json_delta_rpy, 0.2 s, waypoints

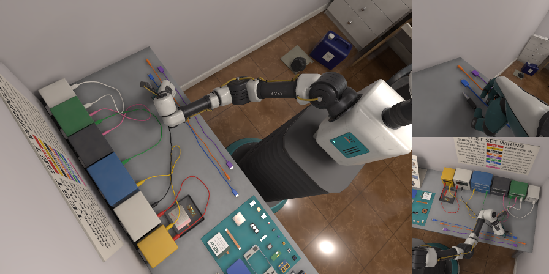R 312 -682 29, 13 -40 -91, -95 -30 0, 14, tips 18 27 107, 18 67 108, 6 44 74, -10 41 66, -21 39 60. Base. Camera 679 -270 1118, -33 -9 -94, -71 68 18

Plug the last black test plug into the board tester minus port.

{"arm": {"position": {"x": -2.2, "y": -0.2, "z": -2.0}, "rotation": {"roll": 0.0, "pitch": 0.1, "yaw": -1.1}, "thumb": {"thumb_x": 0.0, "thumb_y": -0.2, "thumb_z": 0.0}, "index": {"index_x": 0.0, "index_y": 0.0, "index_z": -0.1}, "middle": {"middle_x": 0.0, "middle_y": 0.1, "middle_z": 0.0}, "little": {"little_x": 0.3, "little_y": -0.1, "little_z": 0.0}}, "base": {"forward": -0.1, "left": 0.1, "turn_left": 0.0}}
